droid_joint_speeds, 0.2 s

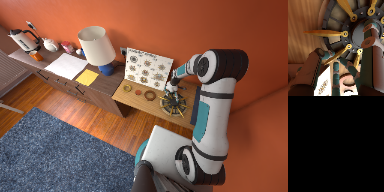R joints -22 40 106 1 33 -108, 544 199 44, 1 1 -100, -63 77 0, 24, tips 0 -20 147, 103 -33 138, 12 16 147, -12 17 147, -103 -34 138. Torso joints 710. Base. Camera 4 215 830, 46 20 -87, 40 -91 0

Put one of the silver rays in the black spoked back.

[0.00, -0.12, 0.04, 0.00, 0.08, 0.00, 0.85, 0.000, 0.000, 0.000, 0.018, -0.005, -0.015, 0.000, 0.000, 0.000, 0.000, 0.000, 0.000, -0.025, -0.006, -0.017, 0.000, 0.000, 0.000, 0.00]
